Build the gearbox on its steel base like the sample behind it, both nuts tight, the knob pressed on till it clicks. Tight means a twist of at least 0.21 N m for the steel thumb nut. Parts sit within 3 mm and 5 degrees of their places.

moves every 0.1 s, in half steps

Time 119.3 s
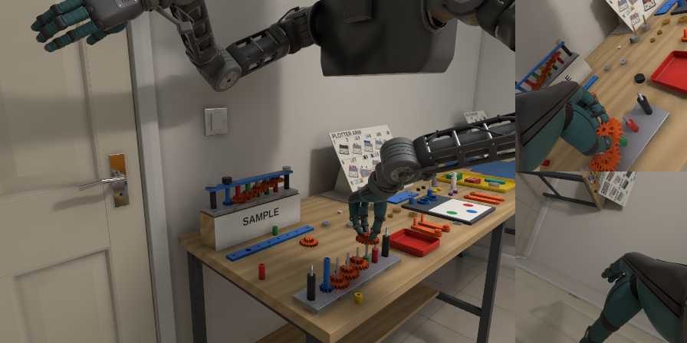C513 R423478417413545523483516403096t515488623i521606624m504606625r487607622e478485511 L568583451500600500534500406020t515471624i525435626m506437624r490457556e651503399

hold
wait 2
L500504502
L500508502
L500510502
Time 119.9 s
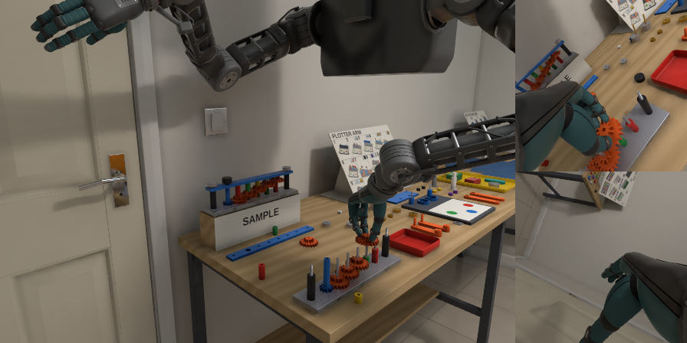C513 R423478417413545523483516403096t515488623i521606624m504606625r487607622e478485511 L568585451500600500534500406020t515471624i525435626m506437624r490457556e651504399

L500512500
L500512500
L500510500i498509497m500501500
L500506500
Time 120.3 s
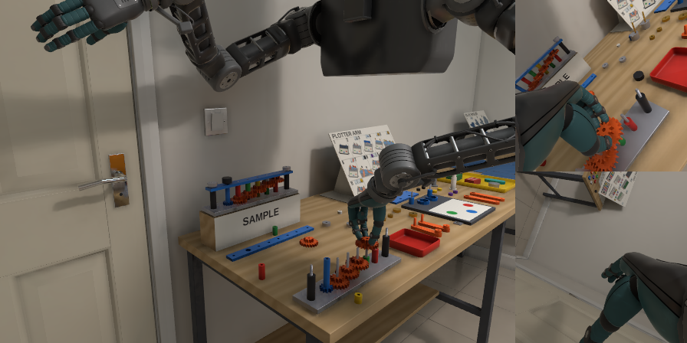C513 R423478417413545523483516403096t515488623i521606624m504606625r487607622e478485511 L568587451500600500534500406021t515471624i524435626m506437625r490457556e651504399

hold
hold
hold
L500512500
L500524500
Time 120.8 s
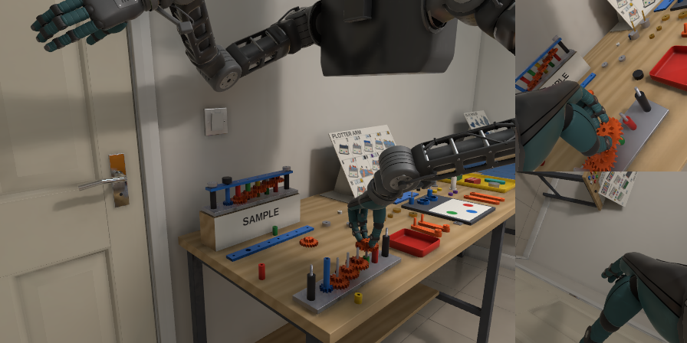C513 R423478417413545523483516403096t515488623i521606624m504606625r487607622e478485511 L568589451500600500534500406021t515471624i524435625m506437625r490457556e651505400

L500530500
L500526500
L502520500
L500514500
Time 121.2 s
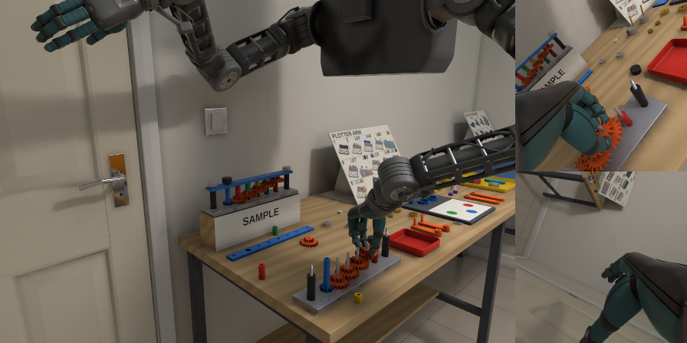C513 R423478417413545523483516403096t515488623i521606624m504606625r487607622e478485511 L568594451500600500534500406021t515471624i524435625m506437625r490457556e650507401

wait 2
L500500500
hold
Lt502492498i499506498
Lt501497500i500502500m500501500
Lt500501500i500499500m500499500
Lt500503500i500497500m500497500
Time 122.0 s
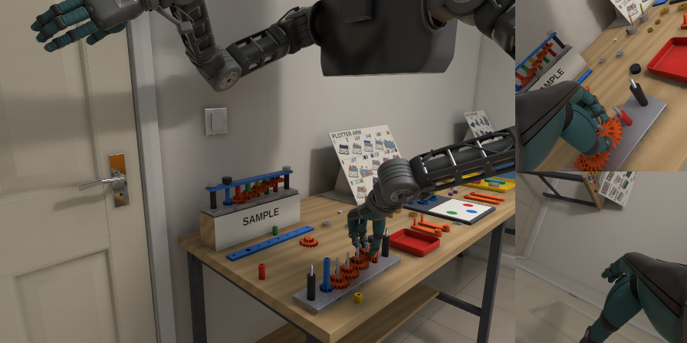C513 R423478417413545523483516403096t515488623i521606624m504606625r487607622e478485511 L568594451500600500534500406022t515472624i524434626m506436625r490457556e649507402

L500500500t500504500i500496500m500495500
hold
Lm500497500r500501503
Lr500502506
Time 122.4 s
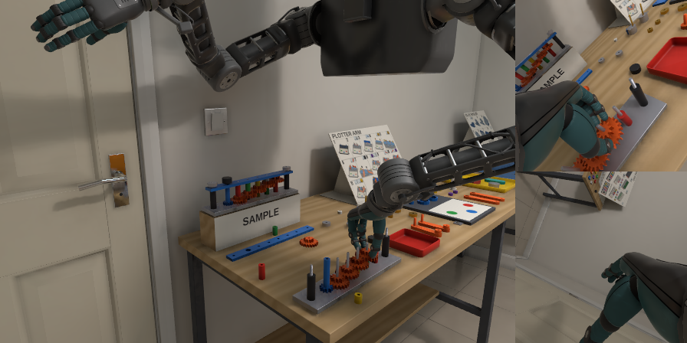C513 R423478417413545523483516403096t515488623i521606624m504606625r487607622e478485511 L568594451500600500534500406030t515476624i524430626m506432625r490458556e649507402

Li499500500r500503507
L500498500r500501506
L500494500r500500504
L500482500m500499501
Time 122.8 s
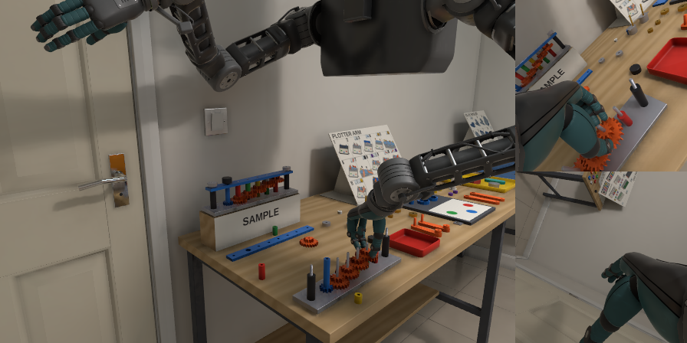C513 R423478417413545523483516403096t515488623i521606624m504606625r487607622e478485511 L568594451500600500534500406031t515476624i524430626m506431625r490460564e649507401

L498470500t500501500i500499500m500498501
L494456508500496500500r500500501
L484450522500492500500m500499500
L466466551500488500500
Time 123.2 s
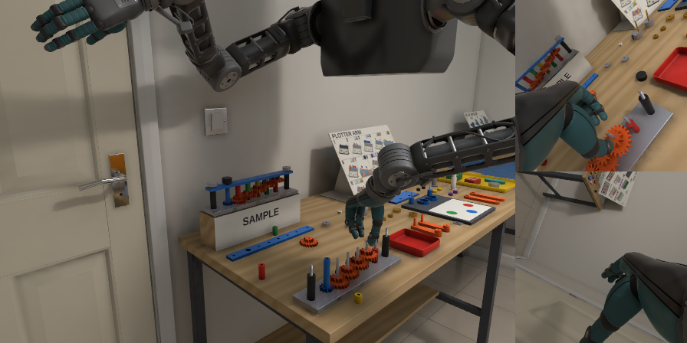C513 R423478417413545523483516403096t515488623i521606624m504606625r487607622e478485511 L567585453500600500536500407033t515477624i524429626m506429626r490460566e650505400

L449488575500488500500
L440504589502486500500
L438512590502486500500
L438514590500486500500
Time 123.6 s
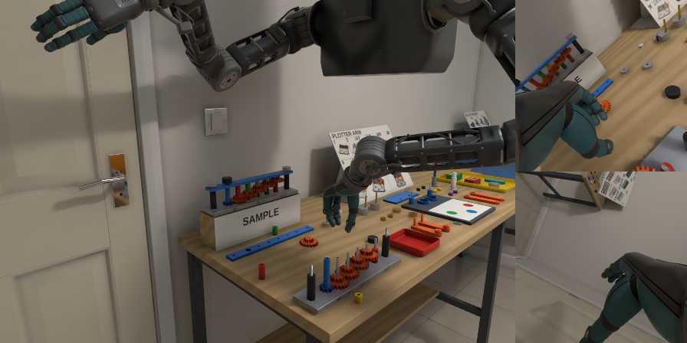C513 R423478417413545523483516403096t515488623i521606624m504606625r487607622e478485511 L555585469500600500545500411033t515477624i524429626m506429626r490460566e642517409

L440516591500488500500
L443522586500486500500
L448532577500486500500
L460542560500488500500
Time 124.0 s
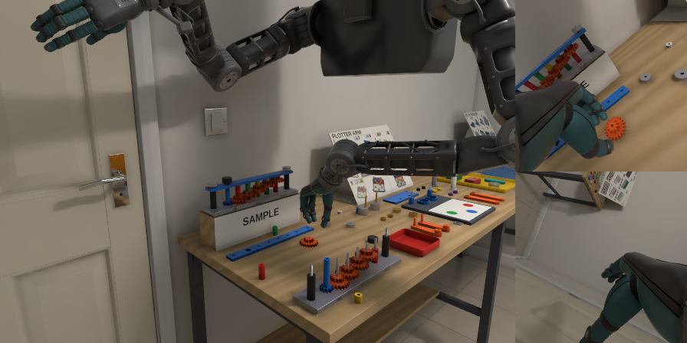C513 R423478417413545523483516403096t515488623i521606624m504606625r487607622e478485511 L543590487501600500554499416033t515477624i524429626m506429626r490460566e631528424

L474548539500488502500
L489546517
L497536507
L498518500
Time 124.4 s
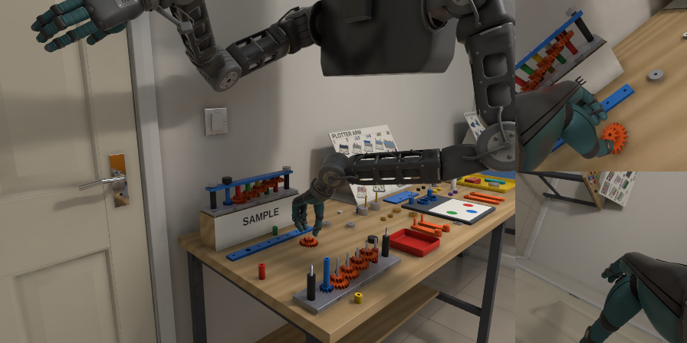C513 R423478417413545523483516403096t515488623i521606624m504606625r487607622e478485511 L539599492500600500558500419033t515477624i524429626m506429626r490460566e628531430

hold
hold
L502510498
L501520496
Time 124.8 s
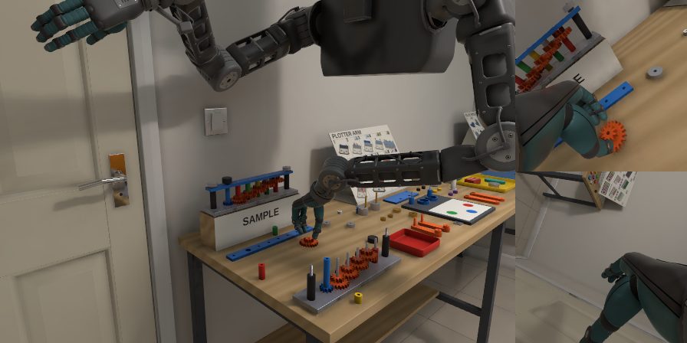C513 R423478417413545523483516403096t515488623i521606624m504606625r487607622e478485511 L539601492500600500558500419033t515477624i524429626m506429626r490460566e628531430

L502522498
L500516500
L500510500
hold
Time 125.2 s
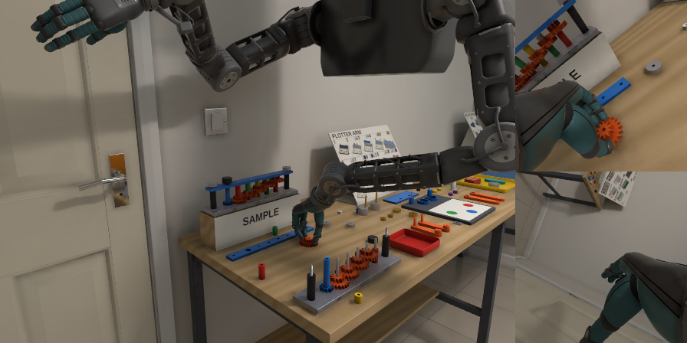C513 R423478417413545523483516403096t515488623i521606624m504606625r487607622e478485511 L539604492500600500558500419033t515477624i524429626m506429626r490460566e627531431

L500500500
Lt500494500i500506500m500506500
L500500500t500490500m500511500
Lt500495500i500507500m500506500
L500502500t500501500i500502500m500503500
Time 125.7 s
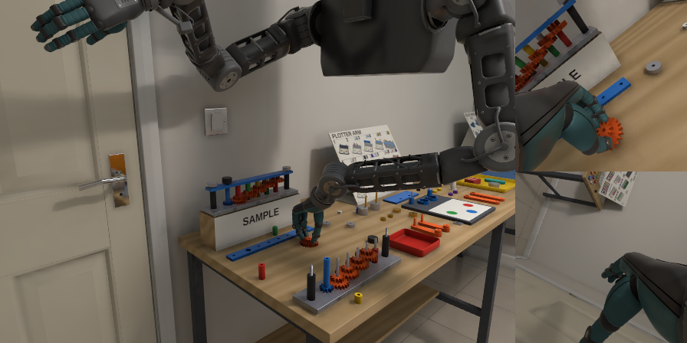C513 R423478417413545523483516403096t515488623i521606624m504606625r487607622e478485511 L539604492500600500558500419022t515472625i524434626m506436626r490460566e627531431

Lt501496499i500504499m500501499
Lt501490497i499505498m500503498r500500497
Lt501488497i499506498
L500500500t501488497i499506498m500504498r500500497
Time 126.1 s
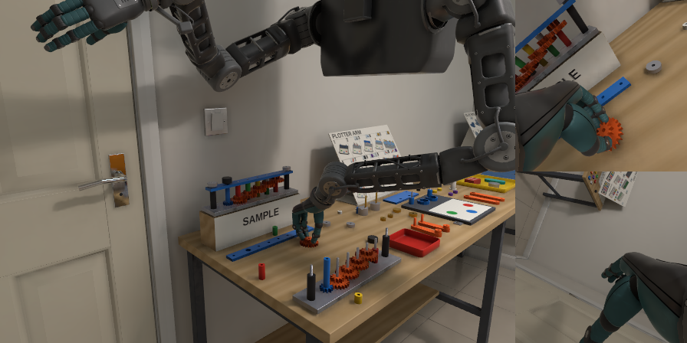C513 R423478417413545523483516403096t515488623i521606624m504606625r487607622e478485511 L539604492500600500558500419021t515471624i524435626m506437625r490460564e627531431

Lt501491498m500503499r500500497
Lt501493499i499505499
Lm500502500r500500497
Lr500499497
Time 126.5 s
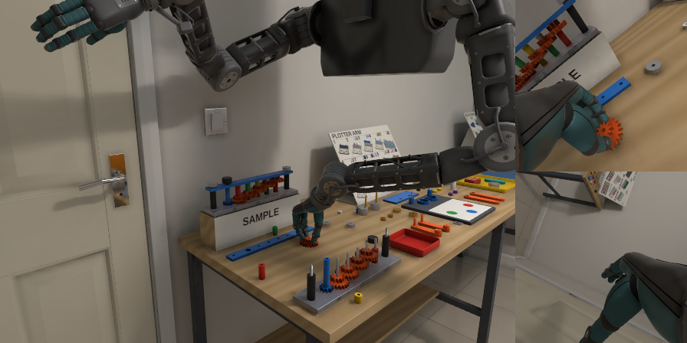C513 R423478417413545523483516403096t515488623i521606624m504606625r487607622e478485511 L539604492500600500558500419021t514472624i524435626m506437625r490459561e627531431

L500498500t502492498
L502492498
L506484492500502500500r500499499e512498497
L518476482500506500500e519492483
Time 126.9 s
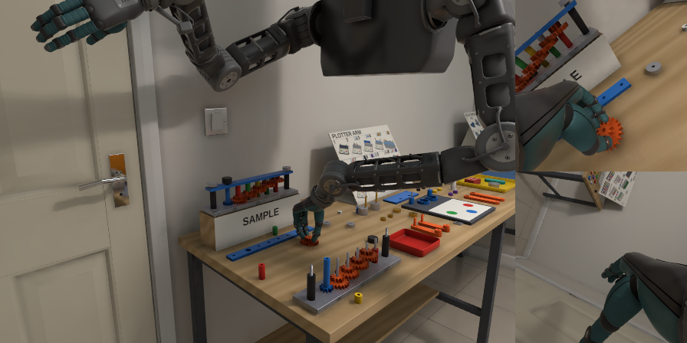C513 R423478417413545523483516403096t515488623i521606624m504606625r487607622e478485511 L540602491500600500558500418021t515471624i524434626m506437626r490458558e628531430

L530470471500510500500
L543466455498510500500
L552464447500512500500
L561462441500512498500
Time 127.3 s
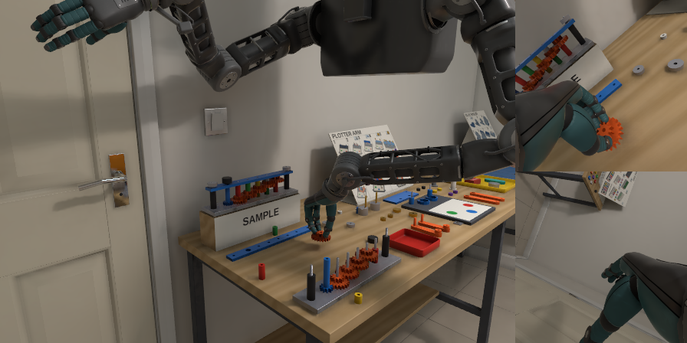C513 R423478417413545523483516403096t515488623i521606624m504606625r487607622e477485511 L548596483500600500551500414021t515471624i524434626m506437626r490458558e635526421

L561460435500512500500t501492498i499507498m500503499r500500499
L563460435500510500500t501491497
L566460436500510500500t501490497i499508498m500504498r500499499
L564462439500512498500i499507498r500499499
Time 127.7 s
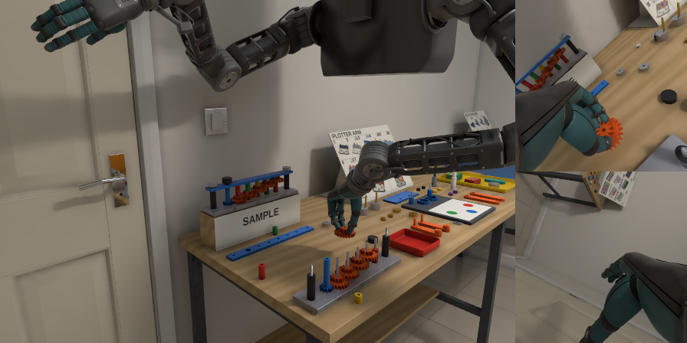C513 R423478417413545523483516403096t515488623i521606624m504606625r487607622e478485511 L562587470499600500544500410020t515471624i524435626m506437625r490457557e647514408

L560466439500512498500
L553476445500512500500m500503499
L545488455500512500500
L530502471500508500500t501493499i499505499m500501500
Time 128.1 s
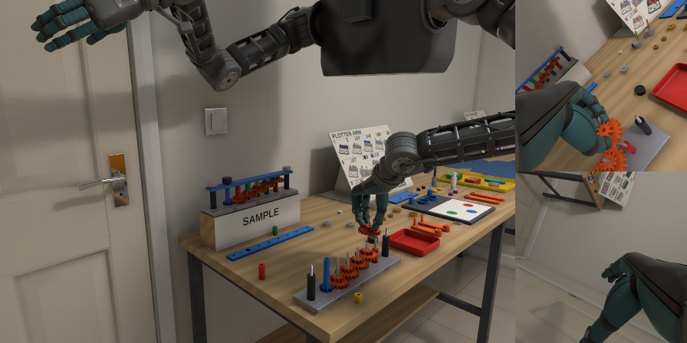C513 R423478417413545523483516403096t515488623i521606624m504606625r487607622e478485511 L573582459500600499536500407020t515471624i524435625m506437625r490457556e654502399

L515512484500506500500
L507514494502504498500r500501501
hold
hold
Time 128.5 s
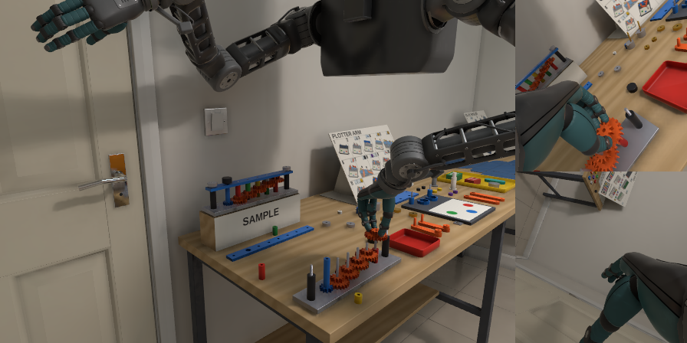C513 R423478417413545523483516403096t515488623i521606624m504606625r487607622e478485511 L575584457500600500534500406021t515472625i524435626m506437625r490458557e655500398

hold
L500502500
L500506502500502500500
L500510502
L500512502500504500500
